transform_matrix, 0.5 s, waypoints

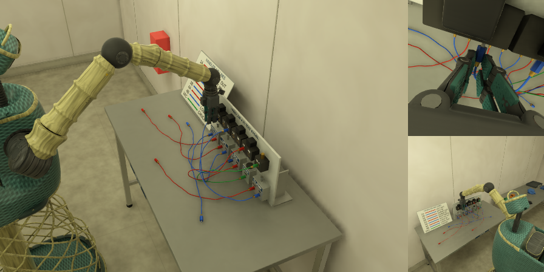R 899 -207 208, 0 -1 -100, -13 -99 1, 14. Base. Camera 4 -1569 1368, 42 67 -61, 85 -53 0
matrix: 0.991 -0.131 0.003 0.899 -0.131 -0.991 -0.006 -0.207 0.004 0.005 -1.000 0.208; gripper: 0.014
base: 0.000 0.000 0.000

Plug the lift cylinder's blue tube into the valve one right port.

matrix: 0.991 -0.132 0.008 0.911 -0.132 -0.991 -0.002 -0.209 0.008 0.001 -1.000 0.208; gripper: 0.000
